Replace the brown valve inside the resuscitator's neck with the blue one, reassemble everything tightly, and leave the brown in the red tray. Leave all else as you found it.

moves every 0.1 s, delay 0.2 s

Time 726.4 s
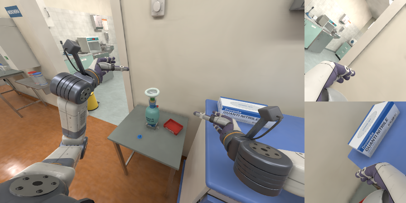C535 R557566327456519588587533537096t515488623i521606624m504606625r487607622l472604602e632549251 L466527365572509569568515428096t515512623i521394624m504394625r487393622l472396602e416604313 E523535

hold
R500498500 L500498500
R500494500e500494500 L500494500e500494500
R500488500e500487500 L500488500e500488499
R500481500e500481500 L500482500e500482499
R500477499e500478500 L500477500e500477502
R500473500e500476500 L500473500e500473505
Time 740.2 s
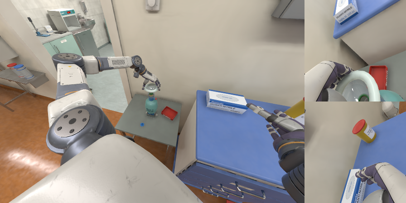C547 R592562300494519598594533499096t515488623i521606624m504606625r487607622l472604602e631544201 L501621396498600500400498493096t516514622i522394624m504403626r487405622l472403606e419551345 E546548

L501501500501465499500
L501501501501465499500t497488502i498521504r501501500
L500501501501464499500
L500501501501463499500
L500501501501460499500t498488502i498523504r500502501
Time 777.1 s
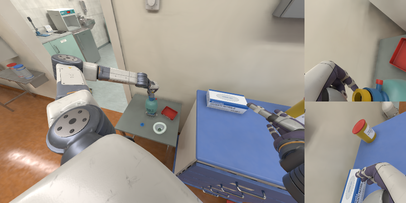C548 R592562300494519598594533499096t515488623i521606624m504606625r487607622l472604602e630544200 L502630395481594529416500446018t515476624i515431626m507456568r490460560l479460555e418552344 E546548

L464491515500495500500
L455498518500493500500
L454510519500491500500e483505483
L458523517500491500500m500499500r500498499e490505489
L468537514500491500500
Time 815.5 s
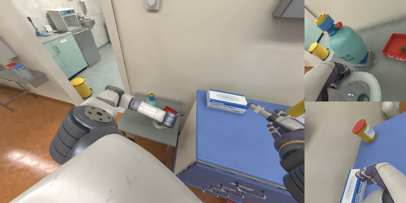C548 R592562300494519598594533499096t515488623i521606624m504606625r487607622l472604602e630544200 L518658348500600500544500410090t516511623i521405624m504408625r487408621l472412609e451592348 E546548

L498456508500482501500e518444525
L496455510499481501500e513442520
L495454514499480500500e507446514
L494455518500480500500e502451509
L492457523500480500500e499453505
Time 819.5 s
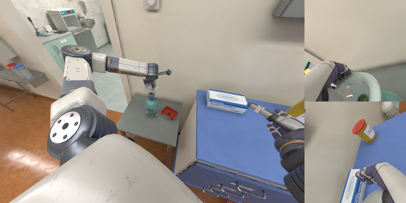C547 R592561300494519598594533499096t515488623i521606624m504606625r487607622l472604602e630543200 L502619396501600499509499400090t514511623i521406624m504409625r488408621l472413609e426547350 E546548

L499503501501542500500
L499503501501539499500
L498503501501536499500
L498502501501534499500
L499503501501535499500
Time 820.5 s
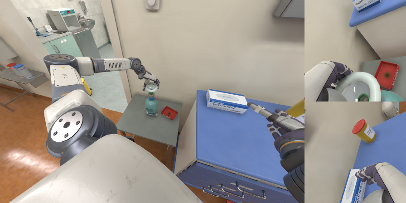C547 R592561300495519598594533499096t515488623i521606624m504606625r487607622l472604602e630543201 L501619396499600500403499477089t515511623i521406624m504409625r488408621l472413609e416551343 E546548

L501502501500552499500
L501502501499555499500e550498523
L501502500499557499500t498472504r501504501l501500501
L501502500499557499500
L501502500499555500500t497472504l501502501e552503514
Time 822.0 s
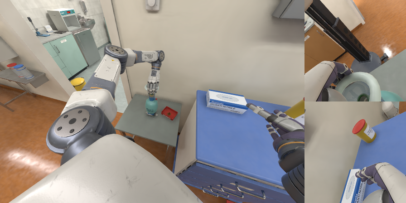C547 R592562300494519598594533499096t515488623i521606624m504606625r487607622l472604602e630544200 L501621396500600501525499597089t514511623i521406624m504409625r488408622l473413609e462550360 E546548

L500501500499495500500t500503498i500497500m500497500r500497500l501498500
L500501500499490500500t500504497i500495500m500495500r500494500l501497500
L500500500499481500500t500512493i500478493m500474493r500479495l499478489
Re500501500 L500500500500466500500t500519488i500471487m500477493r500476492l499474484e480499498
L499500500500453500500t498513492i499478488m500479491r500482493
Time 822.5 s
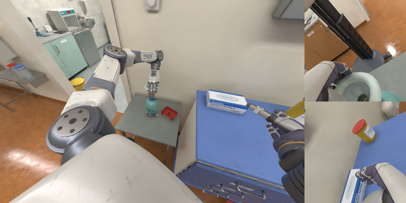C548 R592562300494519598594533499096t515488623i521606624m504606625r487607622l472604602e630544200 L501621396500600500516500599096t514515621i521402624m504406625r488405622l473410609e461551360 E546548

L499499500500446500500t501504497i500493495m500491495r500489494
L499499500500445499500t501498501i500502500
Re500501500 L499500500500445499500i500503502l499496496e446496483
L500500500500444499500
L500499499500444499500i500501501l499496496
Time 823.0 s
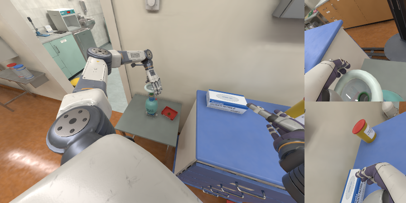C548 R592562300494519598594533499096t515488623i521606624m504606625r487607622l472604602e630544200 L501621396499600500441499581096t515529613i521377613m504379616r488379613l473387596e443551357 E546548

L500499499501446499500
L500499499501451499500l499496496
L501499500501458499500
L501500500500461500500
L501500500500463500500
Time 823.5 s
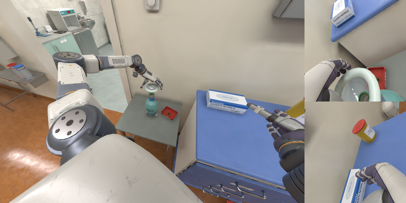C547 R592562300494519598594533499096t515488623i521606624m504606625r487607622l472604602e630544200 L501621396499600500400499498096t515526614i521379615m504379616r488378612l473386595e420550346 E546548

L501499499500465499500
L500500499501465499500
L500500500501464500500
L500500501500463500500
L501500501500461500500
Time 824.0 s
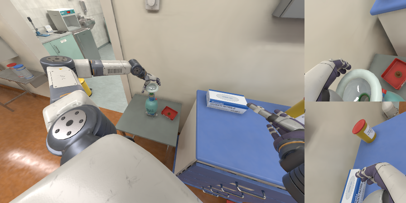C548 R592562300494519598594533499096t515488623i521606624m504606625r487607622l472604602e630544200 L501620395500600500422499437096t515526614i521379615m504379616r488378612l472385594e413552341 E546548

L501500501500456500500
Re499500500 L501500501500450500500e530492521
L501500501501447500500
L500499501501445501500
L500501500500445501500
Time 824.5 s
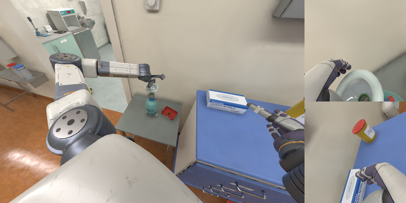C548 R592562300495519598594533499096t515488623i521606624m504606625r487607622l472604602e630544200 L501621395500600499486499401096t515526614i521379615m504379616r488378612l472385594e421550346 E546548

L500500500499444501500e552495521
L500500500499445501500
L500500500499445501500
L500501499499444500500e541504509
L501500499499446500500
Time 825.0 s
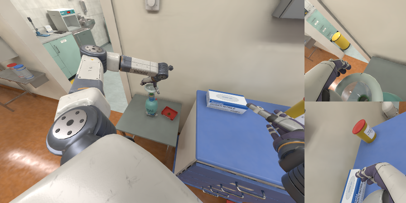C548 R592562300495519598594533499096t515488623i521606624m504606625r487607622l472604602e630544200 L501621396500600501575500434096t515526614i521379615m504379616r488378612l472385594e444548357 E546548

L501499500500464501500
L500500500
L499500500500498500500
hold
hold
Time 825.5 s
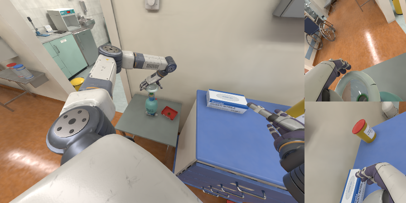C548 R592562300494519598594533499096t515488623i521606624m504606625r487607622l472604602e630544200 L501620395499600500600501499096t515526614i521379615m504379616r488378612l472385594e457549360 E546548

L500500500500501500500t500495504i500511507m500511507r500511507l500510508
L501500500500502500500t500488507i500512508m500512508r500512508l500511508
Li500513508m500512508r500512508l500512508
L500500500500502500500t500492505i500513506m500512504r500512504l500511506
Lt500498502i500502501m500512502r500513502l499505503
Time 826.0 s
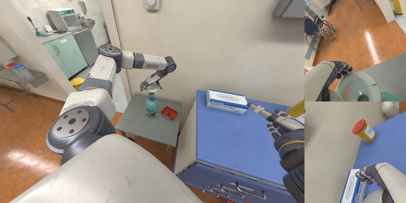C548 R592562300494519598594533499096t515488623i521606624m504606625r487607622l472604602e630544200 L501620395500600500600500498096t515522618i521386620m504386621r488386618l473393601e457549360 E546548

L500501500500502500500t500508495i500501500m500512501r500512500l499503502
L500502501500502500500t500498500i500505502m500500501r500503500l499496498
L500501501500503500500t501485505i500507503m500497500
L500501500500509500500t501479509i500508503m500498500r500499500l500497499
L500502500500519500500t501480508
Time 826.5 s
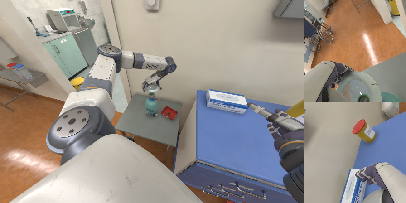C547 R592562300494519598594533499096t515488623i521606624m504606625r487607622l472604602e630544200 L501620396500600500600500495096t515524617i521390622m504402626r488403621l472404607e457549360 E546548

L499503501499534500500t500484506i499510504e480494496
L498503501499547501500t499489504i499511504
L498503500500554501500
L499503500500556500500e456500487
L499503500500556500500
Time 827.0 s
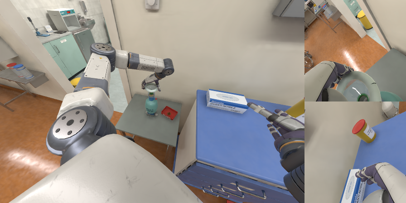C547 R592561300494519598594533499096t515488623i521606624m504606625r487607622l472604602e630544200 L501619396500600500588500452096t515516621i521389622m504399626r488402621l472402606e449547359 E546548

L499503500500556500500
L499503500500556500500
L499503500500556500500t500485505i500509503
L498503501500552500500
L498503501500546500500
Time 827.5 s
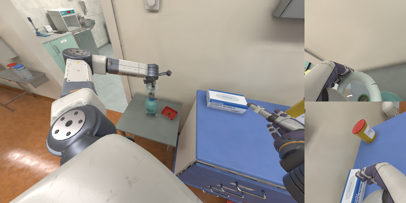C547 R592562300494519598594533499096t515488623i521606624m504606625r487607622l472604602e630544201 L502620396500600499508499400096t515519620i521390622m504400626r488402621l472402606e426549350 E546548

L498504501500542500500
L499504501500539500500
L499504501500536500500
L498504501500535500500
L498503501500534500500
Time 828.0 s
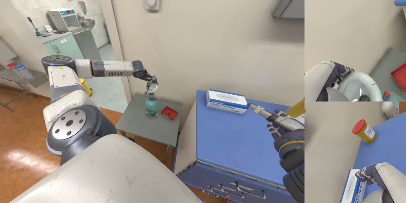C547 R592562300494519598594533499096t515488623i521606624m504606625r487607622l472604602e630544201 L501620395499600500433499425096t516519620i522390622m504400626r488402621l472402606e414551341 E546548

L498503502499535500500
L499503502499536500500
L499503501499539500500t498485504i500511504m500501500e519496515
L499503500500542501500
L500503501500546501500t499483505i499512504
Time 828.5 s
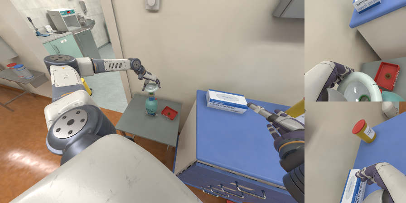C547 R592562300495519598594533499096t515488623i521606624m504606625r487607622l472604602e630544201 L501620396500600500402500478096t516517621i522390622m504400626r488402621l472402606e416551343 E546548

L500503501499552501500
L500503501499555501500t500482505i499513504m500502500e550501525
L500503501499556500500
Re500500499 L500503501500556500500e555501518
L501503500499557501500
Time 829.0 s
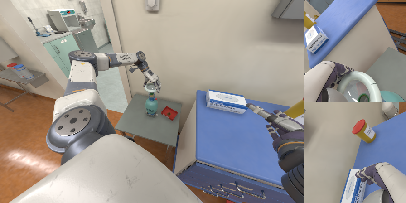C547 R592562300495519598594533499096t515488623i521606624m504606625r487607622l472604602e630544201 L501620396500600501419500559096t515516622i522390623m504400626r488402621l472402606e434551354 E546548

L501503500499556501500e551498510
L501503500499556501500
L501502500499544501500i499514504
L500502500499523501500
hold
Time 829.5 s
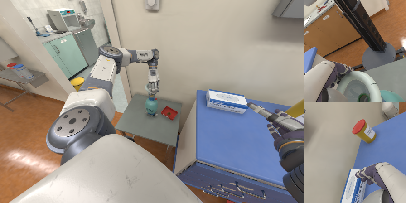C547 R592562300495519598594533499096t515488623i521606624m504606625r487607622l472604602e630543200 L501620396501600501505499600096t515515622i522391623m504400626r488402621l472402606e459550360 E546548

hold
hold
hold
hold
L501502500499499500500t500489503i499507502
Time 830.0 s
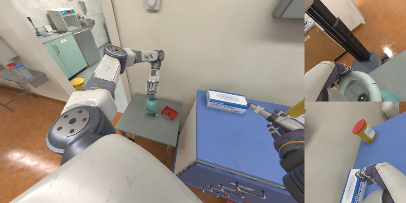C547 R592562300494519598594533499096t515488623i521606624m504606625r487607622l472604602e630544200 L501620396500600501525499597096t515515622i522392623m504400626r488402621l472402606e462550360 E546548

L500503499499498500500t500498501i500501501m500501500
L500503499499497500500t500502499i500498499m500498500r500498500l500499499
L500502500499495500500t500504498i500497498m500496500r500496500l500497498
Re500500500 L501502500500489500500t500506496i500494495m500487496r500488498l500491495e498499500
L501502500500481500500t501511492i499484488m500481491r500481492l500485490
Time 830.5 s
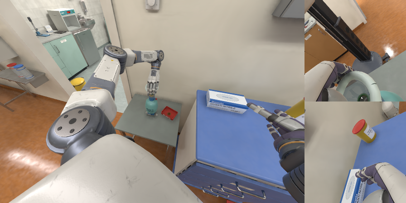C547 R592562300494519598594533499096t515488623i521606624m504606625r487607622l472604602e630544200 L501620395500600500522500597096t514517621i522390622m504400626r488402622l472402605e461550360 E546548

L500501500500466500500t503512490i499485488m500483491
L499500500499453500500t500509491i499495496r500488493
L498500500499446500500t498503498i500502502l500495496e455499492
L498500500500444500500t498497502
L499499500500444499500t500496504i500502502l499495496
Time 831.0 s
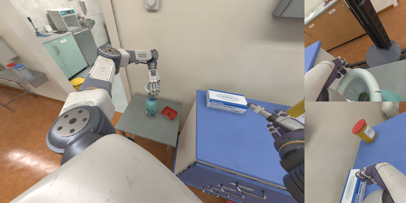C548 R592562300494519598594533499096t515488623i521606624m504606625r487607622l472604602e630543200 L501621395500600500476500597096t516531611i521375611m504379617r488381614l473389598e453551359 E546548

L500499500500445499500t501496503l499496496
L501499500501445499500l499497497
L500499499501446499500
L500499499501451499500
L500499500500457499500
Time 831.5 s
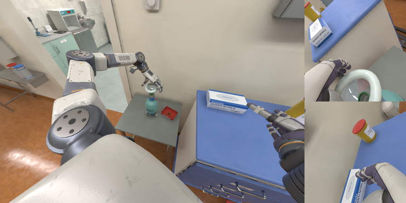C548 R592562300494519598594533499096t515488623i521606624m504606625r487607622l472604602e630544200 L501621396499600500406499533096t515527614i521379614m504378616r488379612l472384594e427551350 E546548

L501500500500462499500
L501500500500464500500
L501500499500465500500
L501500500501465500500
L500500500501464500500
